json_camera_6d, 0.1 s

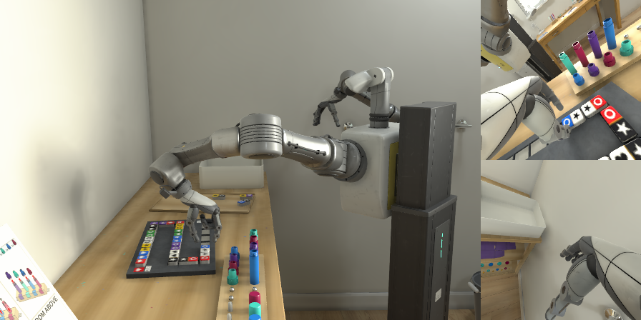R 409 -173 2199, 3 98 20, -72 -12 69, 104, tips 9 -10 133, 25 112 135, 7 113 135, -11 113 131. L -102 229 1354, 2 98 21, -100 3 -5, 20, tips 14 -25 134, 17 -76 135, 7 -47 80, -11 -43 71. Base. Camera 1349, -2 -98 -20
{"right": {"position": [0.409, -0.173, 2.199], "rotation": [-0.698, 0.162, -0.697, -0.715, -0.123, 0.688], "gripper": 0.104, "thumb": [0.009, -0.010, 0.133], "index": [0.025, 0.112, 0.135], "middle": [0.007, 0.113, 0.135], "ring": [-0.011, 0.113, 0.131]}, "left": {"position": [-0.102, 0.229, 1.354], "rotation": [0.054, 0.208, -0.977, -0.998, 0.033, -0.048], "gripper": 0.020, "thumb": [0.014, -0.025, 0.134], "index": [0.017, -0.076, 0.135], "middle": [0.007, -0.047, 0.080], "ring": [-0.011, -0.043, 0.071]}, "base": [0.000, 0.000, 0.000]}

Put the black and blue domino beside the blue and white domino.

{"right": {"position": [0.408, -0.173, 2.200], "rotation": [-0.698, 0.161, -0.698, -0.715, -0.124, 0.688], "gripper": 0.104, "thumb": [0.009, -0.010, 0.133], "index": [0.025, 0.112, 0.135], "middle": [0.007, 0.113, 0.135], "ring": [-0.011, 0.113, 0.131]}, "left": {"position": [-0.092, 0.212, 1.391], "rotation": [-0.015, 0.209, -0.978, -1.000, 0.020, 0.020], "gripper": 0.020, "thumb": [0.014, -0.025, 0.134], "index": [0.017, -0.076, 0.135], "middle": [0.007, -0.047, 0.080], "ring": [-0.011, -0.043, 0.071]}, "base": [0.000, 0.000, 0.000]}
